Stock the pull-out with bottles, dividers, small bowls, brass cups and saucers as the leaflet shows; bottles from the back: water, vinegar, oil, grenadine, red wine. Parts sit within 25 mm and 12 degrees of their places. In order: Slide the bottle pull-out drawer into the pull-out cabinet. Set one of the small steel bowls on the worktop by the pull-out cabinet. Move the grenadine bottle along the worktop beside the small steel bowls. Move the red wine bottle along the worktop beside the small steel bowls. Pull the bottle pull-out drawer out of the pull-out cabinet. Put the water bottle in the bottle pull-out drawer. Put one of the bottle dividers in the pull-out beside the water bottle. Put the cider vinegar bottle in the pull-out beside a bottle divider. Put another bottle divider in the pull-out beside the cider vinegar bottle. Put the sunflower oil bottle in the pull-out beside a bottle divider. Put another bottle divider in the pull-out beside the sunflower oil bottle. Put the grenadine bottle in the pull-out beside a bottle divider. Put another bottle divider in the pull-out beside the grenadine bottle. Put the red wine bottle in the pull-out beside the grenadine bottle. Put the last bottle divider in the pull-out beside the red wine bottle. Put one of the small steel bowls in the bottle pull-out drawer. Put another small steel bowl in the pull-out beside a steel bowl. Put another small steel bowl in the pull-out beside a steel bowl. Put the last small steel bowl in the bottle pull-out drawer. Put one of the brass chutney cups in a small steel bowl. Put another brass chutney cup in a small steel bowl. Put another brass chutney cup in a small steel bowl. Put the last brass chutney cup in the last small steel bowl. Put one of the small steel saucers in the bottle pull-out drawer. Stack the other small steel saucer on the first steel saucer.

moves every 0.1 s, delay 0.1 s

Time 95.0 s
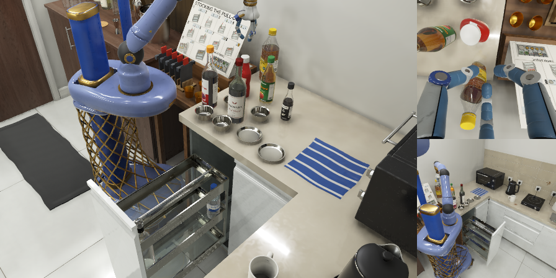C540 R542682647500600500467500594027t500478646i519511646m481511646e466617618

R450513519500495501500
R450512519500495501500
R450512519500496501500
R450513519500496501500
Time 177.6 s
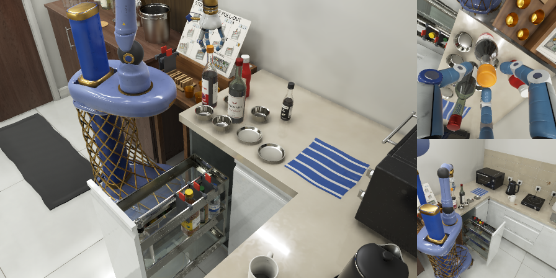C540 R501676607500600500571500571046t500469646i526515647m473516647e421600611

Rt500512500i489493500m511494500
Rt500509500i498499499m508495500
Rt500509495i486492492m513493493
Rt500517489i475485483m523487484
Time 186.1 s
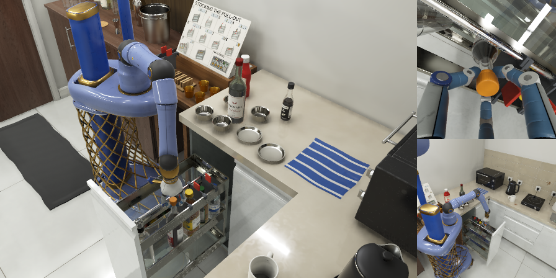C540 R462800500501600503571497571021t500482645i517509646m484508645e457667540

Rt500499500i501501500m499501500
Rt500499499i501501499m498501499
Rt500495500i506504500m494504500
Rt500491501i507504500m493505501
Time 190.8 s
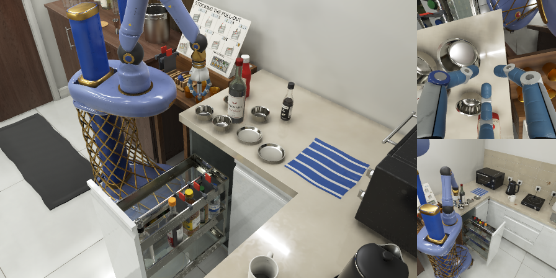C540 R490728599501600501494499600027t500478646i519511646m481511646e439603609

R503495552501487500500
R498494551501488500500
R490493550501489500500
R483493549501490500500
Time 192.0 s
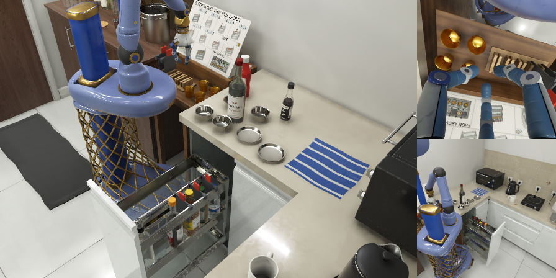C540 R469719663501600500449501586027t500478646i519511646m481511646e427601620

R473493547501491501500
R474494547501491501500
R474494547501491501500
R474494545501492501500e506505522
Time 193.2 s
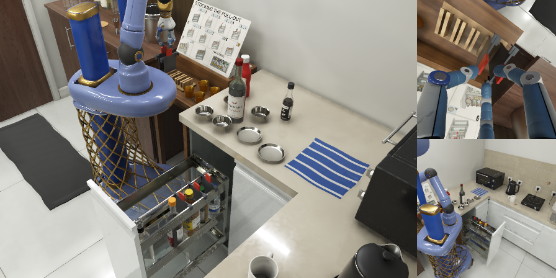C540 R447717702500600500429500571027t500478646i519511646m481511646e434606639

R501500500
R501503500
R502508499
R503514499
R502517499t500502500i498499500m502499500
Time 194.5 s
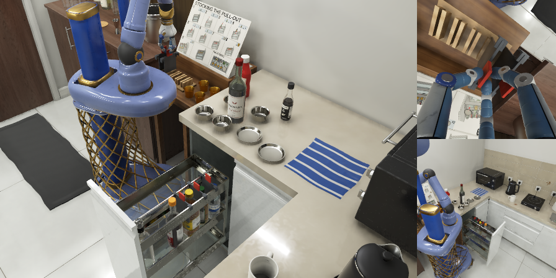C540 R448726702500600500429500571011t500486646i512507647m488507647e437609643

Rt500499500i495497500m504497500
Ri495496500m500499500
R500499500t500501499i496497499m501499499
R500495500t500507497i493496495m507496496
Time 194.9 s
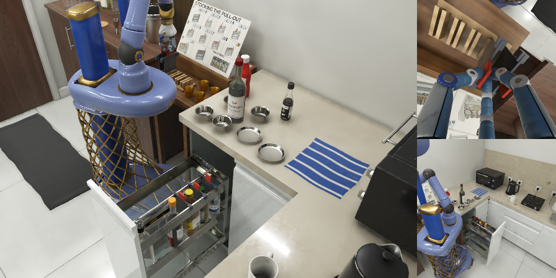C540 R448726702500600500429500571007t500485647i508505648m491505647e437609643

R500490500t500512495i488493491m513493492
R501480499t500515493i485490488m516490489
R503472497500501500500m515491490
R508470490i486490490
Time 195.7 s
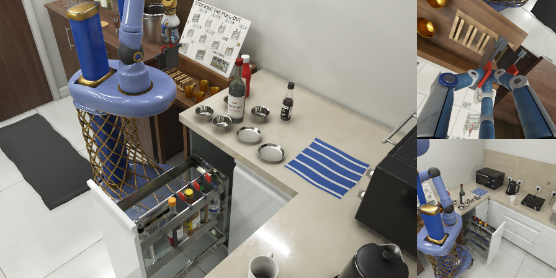C540 R457709692500600501431499573002t500488646i505505646m494505645e429602627

R535490459499504500500
R536491459499504500500
R536490459499504500500
R535490459499503499500i486490490
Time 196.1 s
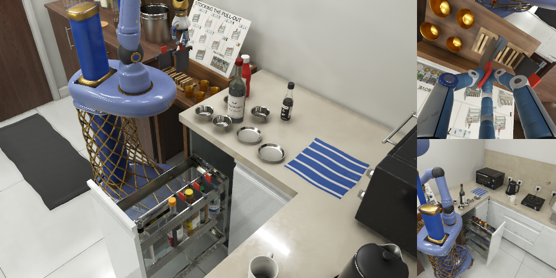C540 R470705676500600501435499576001t500488646i505505646m494505645e426601621

R535491458499503499500
R536491458499504499500
R537491458499504499500
R536490458499504500500
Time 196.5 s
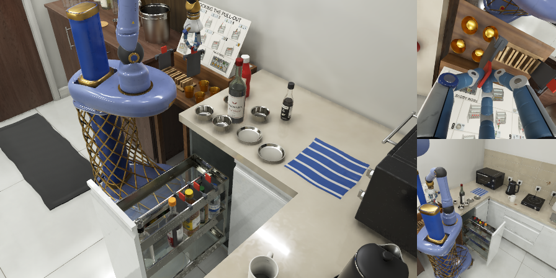C540 R485701657500600501440499580001t500488646i505504646m494505645e425600617

R535490459499504500500
R533491458499504499500
R529492456499505499500
R519494454500508499500
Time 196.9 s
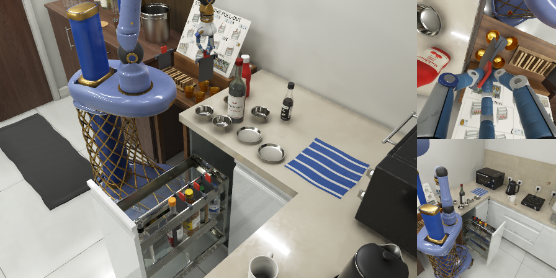C540 R500697639500600501444499583001t500488646i505504646m494505645e429601616

R509495452500511499500
R498496449499514500500
R491498448499516500500
R489499447499517500500
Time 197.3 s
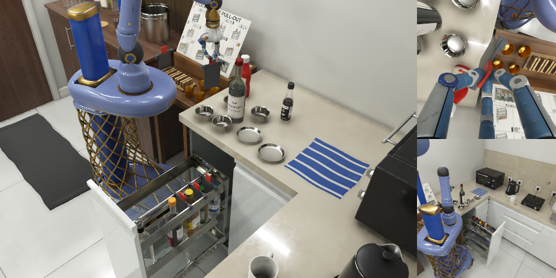C540 R504695617500600501459499591001t500488646i505504646m494505645e429601613

R488498446499517500500
R488498446499517500500
R487499446499517501500
R487499446499517501500
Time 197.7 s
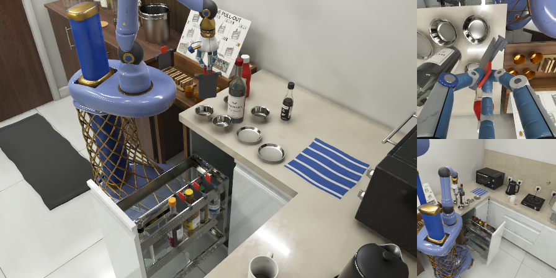C540 R498694594501600501484499599001t500488646i505504646m494505645e425600610

R488499447499517500500
R488499447499517500500
R488499446499517500500
R487501447499516500500
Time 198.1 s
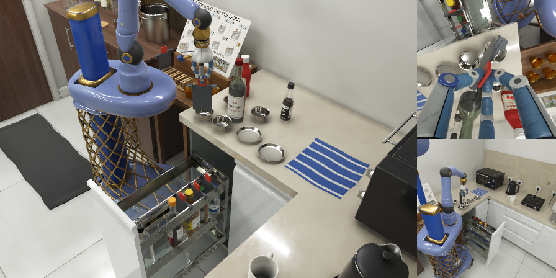C540 R492694570500600501510499600001t500488646i505504646m494505645e427601607

R486505449499515501500
R485513452499514501500e521506490
R484521456499512500500e523507489
R482527460499510500500
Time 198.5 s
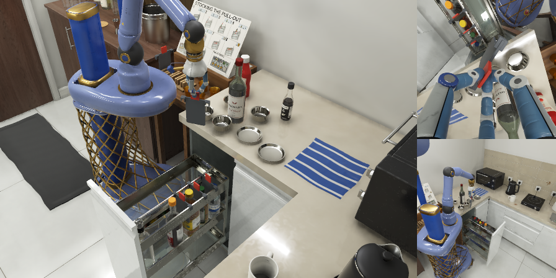C540 R484698546500600501535499594001t500488646i505504646m494505645e437603600

R480532462499509500500
R479535463499509500500
R479536463499509500500
R479535463498509500500
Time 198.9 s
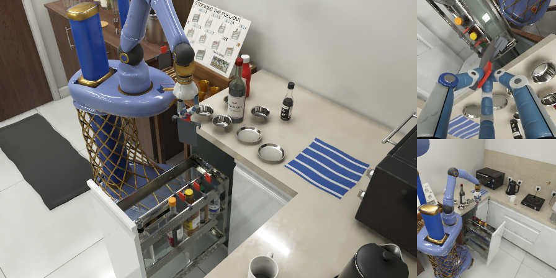C540 R475712529500600501548499588001t500488646i505504646m494505645e447609590

R480535463498509500500
R480536464499508500500
R480536464499508500500
R479535464499509500500
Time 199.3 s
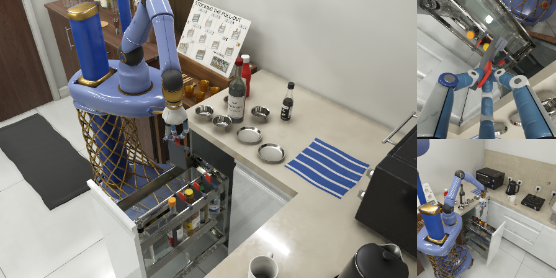C540 R467726515500600501557499582001t500488646i505504646m494505645e452615578

R480536464499509499500e508529464
R482538467499508499500
R484539471499506500500
R489540479499504500500
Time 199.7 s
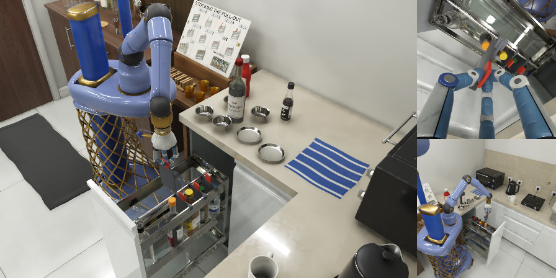C540 R457742499500600501568499574001t500488646i505504646m494505645e455628562

R494540487499503500500
R498533495
R500523499499501499500
R501512501
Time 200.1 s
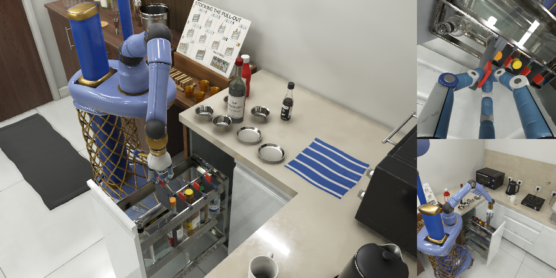C540 R453758493499600501571500570001t500488646i505504646m494505645e455640551

R501504501
hold
hold
hold
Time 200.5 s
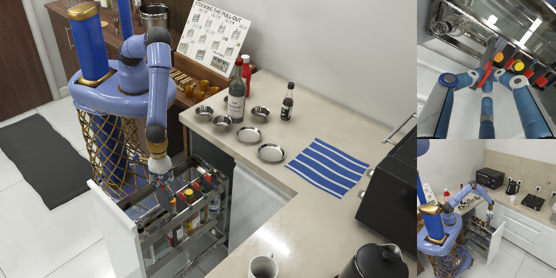C540 R454761493500600500571500570001t500488646i505504646m494505645e455641550

hold
R500504499
R500510499
R501521499
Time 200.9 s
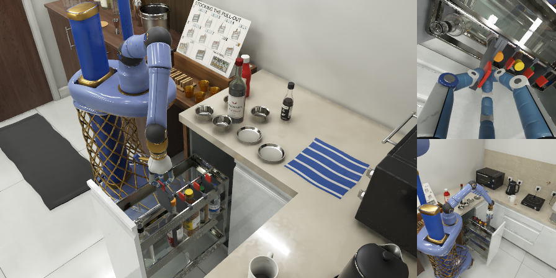C540 R454762493500600500571500570001t500488646i505504646m494505645e455642550

R501531499e505523489
R500538499
R500540501
R501539502
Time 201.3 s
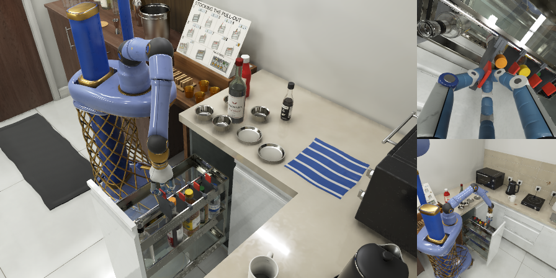C540 R454777492500600501571499570001t500488646i505504646m494505645e456654544

R503536503
R503531503
R501525502
R501519501
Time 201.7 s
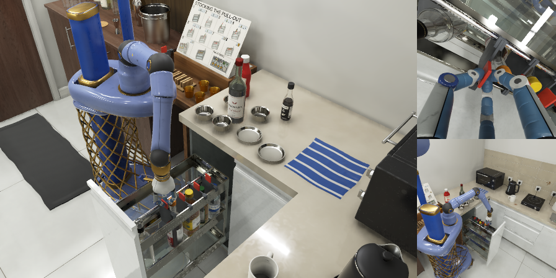C540 R455791493500600501571500570001t500488646i505504646m494505645e456663541

R501513501
R500507501500501500500
hold
hold
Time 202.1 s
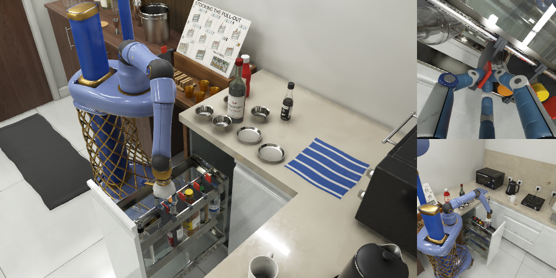C540 R455796493500600500572500570001t500488646i505505646m494505645e456667539

Rt500509496i489493493m510493494
Rt500503499i496497498m504497498
Rt500499500i501500500m499500500
R500503500t500499500i501500500m499500500
Rt500499499i501501499m499501499
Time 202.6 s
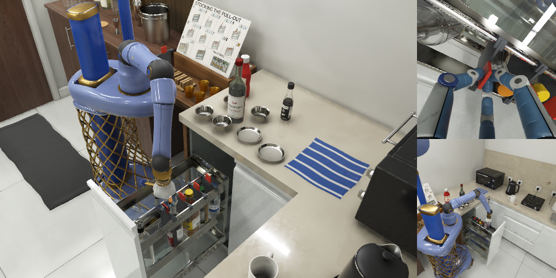C540 R455797493500600500572500569004t500487647i506505646m494505646e456667539

Rt500498499i502501499m498501499
Rt500496500i503502500m497502500
Rt500497500i503501500
Rt500499500i503501500m497501500
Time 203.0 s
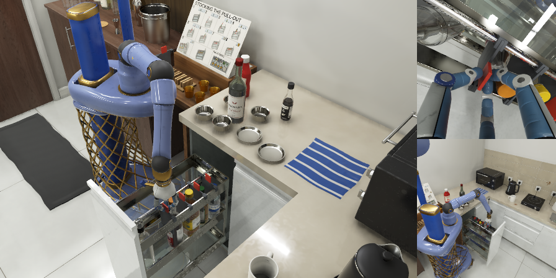C540 R455797493500600500572500569009t500484646i509507646m491507645e456668539

Rt500501500i504501500m496501500
Ri504501501m496501501
hold
Rm498500501
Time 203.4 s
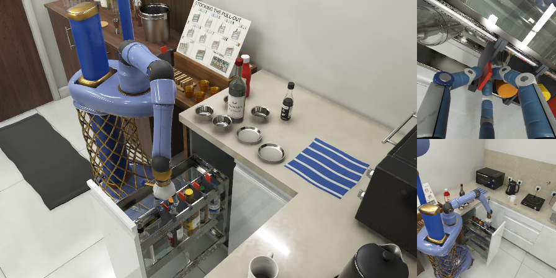C540 R455797493500600500572500569015t500483646i513508646m487508645e456668539

R500499500
R500495500i501500500e503497502
R500489500t500499500e503493503
R500478500e501483505
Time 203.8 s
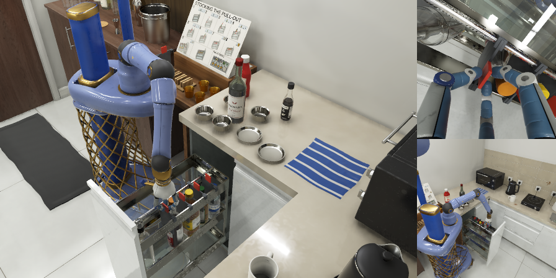C540 R455796493500600500572500569017t500484646i514508647m486508646e457667539

R500467500t500497500i503502500m497502500e501475508
R500457500t500491500i508505500m492505500e501468512
R500451500t500487500i512507500m488507500e500464516
R502448502t500487500i512507500m488507500e500463519
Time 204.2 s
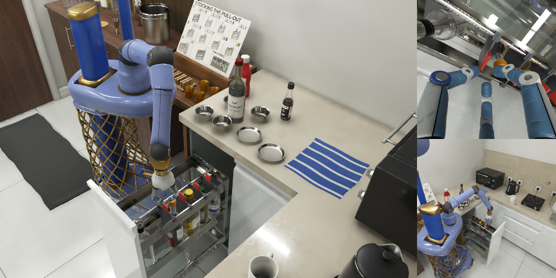C540 R455780493500600500572500569028t500477646i519511646m481511646e457656543

R504448505501499500500e501464521
R509451511e503466525
R513455518
R518458524
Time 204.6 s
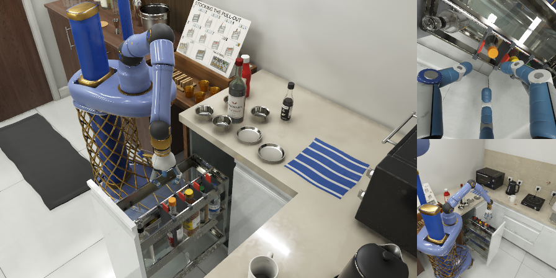C540 R458758497501600500571499570050t500467646i529517647m471517646e457640553

R521459528
R523460529
R523460530
R523460530e500476538
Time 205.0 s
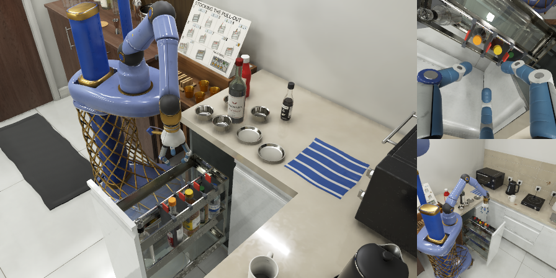C540 R467740509501600500572500570051t500467646i529517647m471517646e458626568

R523461531
R524461531
R523460531
R523460530
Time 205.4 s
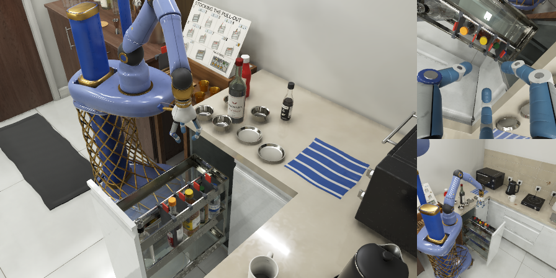C540 R479720524501600500572499570051t500467646i529517647m471517646e454613588

R523461530
R524461530
R524460530
R524460530
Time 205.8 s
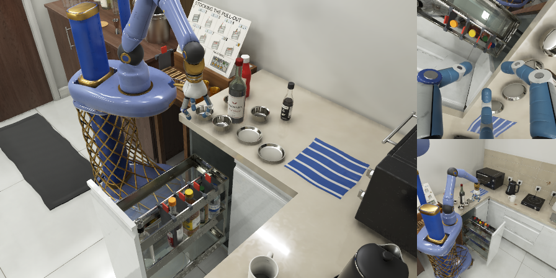C540 R488705535501600500572500570051t500467646i529517647m471517646e449608596

R525460530
R525461530501499501500
R525461530
R526462530
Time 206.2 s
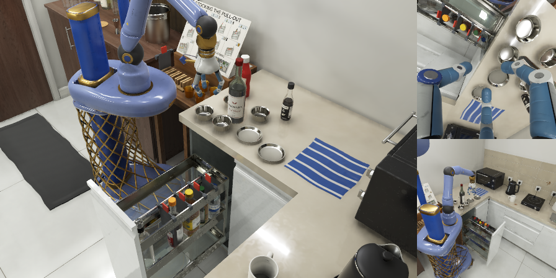C540 R498688548500600500571500570051t500467646i529517647m471517646e443605603

R527464532
R529469533
R531473535e512503510
R534477536e517505511
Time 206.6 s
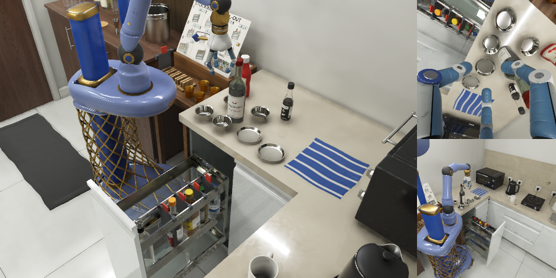C540 R510673562500600500571500570051t500467646i529517647m471517646e442604606

R535481537e519507510
R531487533
R525493527
R517499519
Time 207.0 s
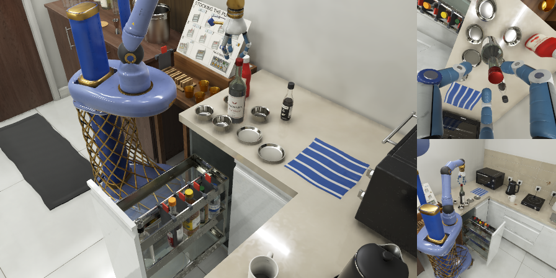C540 R524666576500600500571500570051t500467646i529517647m471517646e450607610

R510503511
R505503505
hold
hold
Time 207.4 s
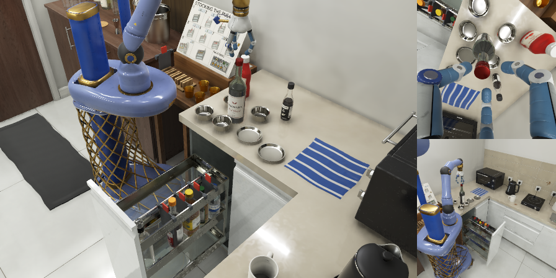C540 R528666581500600500571500570051t500467646i529517647m471517646e454608612

hold
R501505496
R503511493
R504517493
R503520494t500502500i498499500m502499500
